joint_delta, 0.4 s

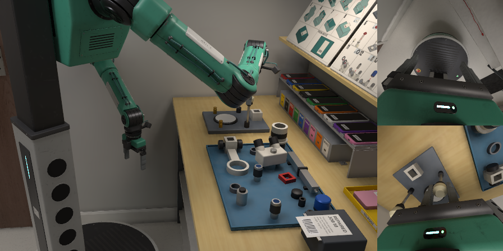R joints 41 32 -44 83 50 -97 89, 630 -266 939, -2 1 -100, -84 -54 1, 32. L joints 38 18 -115 88 33 -60 99, 269 46 652, 0 0 -100, 0 -100 0, 110. Torso joints 811. Base. Camera -518 -1132 1494, 62 66 -43, 73 -68 2

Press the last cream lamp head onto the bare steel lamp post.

R501499499499501496501512 L500500500499500500500500 B500500500
